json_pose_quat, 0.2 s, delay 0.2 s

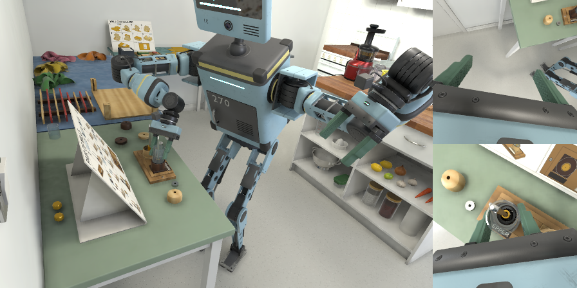R 471 -70 84, 54 18 -82, 34 -94 2, 45. L 497 527 390, 33 -39 -86, -76 -65 0, 110. Base. Camera 1127 622 678, -73 -48 -49, -60 80 11
{"right": {"position": [0.471, -0.070, 0.084], "rotation": [0.042, -0.940, -0.168, -0.295], "gripper": 0.045}, "left": {"position": [0.497, 0.527, 0.390], "rotation": [0.112, 0.876, -0.405, 0.238], "gripper": 0.110}, "base": [0.000, 0.000, 0.000]}

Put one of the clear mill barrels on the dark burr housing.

{"right": {"position": [0.475, -0.069, 0.082], "rotation": [0.033, -0.952, -0.170, -0.252], "gripper": 0.035}, "left": {"position": [0.497, 0.527, 0.389]}}
